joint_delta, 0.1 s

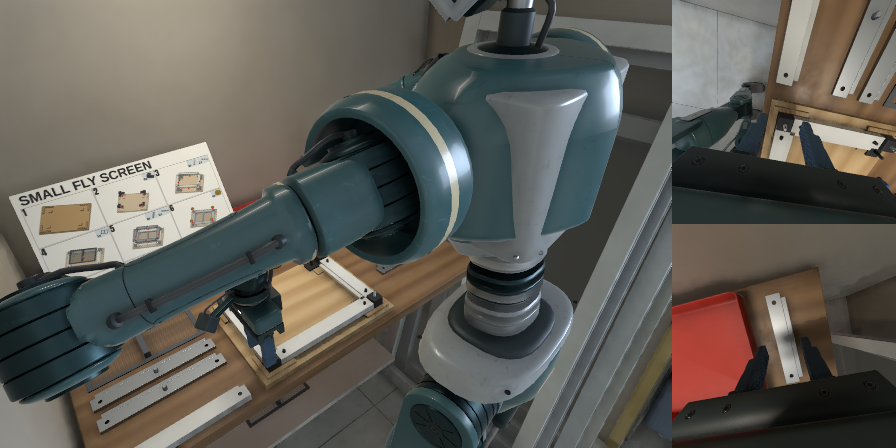R joints 82 27 -115 49 -85 50 -146, 644 -281 892, 26 -3 -97, -13 -99 0, 45. L joints 60 74 -99 134 -124 70 -30, 262 273 896, 0 0 -100, 99 -12 0, 45. Torso joints 498. Base. Camera -208 524 1479, 61 -58 -54, -71 -71 -4

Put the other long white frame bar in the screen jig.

R500500500499500500500500 L499610510448555432341500
